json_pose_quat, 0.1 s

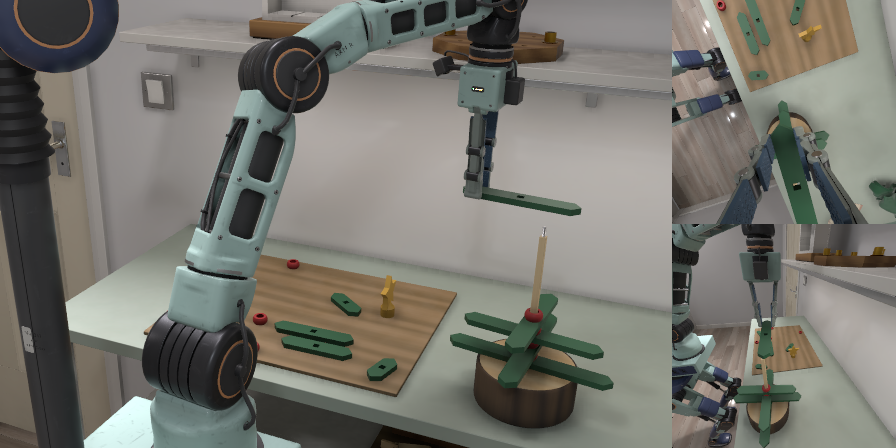R 469 -231 359, 0 1 -100, 100 -8 0, 29. Base. Camera -661 -467 746, 85 36 -38, 39 -92 2
{"arm": {"position": [0.469, -0.231, 0.359], "rotation": [0.004, -0.733, -0.680, -0.004], "gripper": 0.029}, "base": [0.000, 0.000, 0.000]}

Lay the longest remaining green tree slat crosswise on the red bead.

{"arm": {"position": [0.462, -0.267, 0.352], "rotation": [0.002, -0.748, -0.664, 0.000], "gripper": 0.020}}
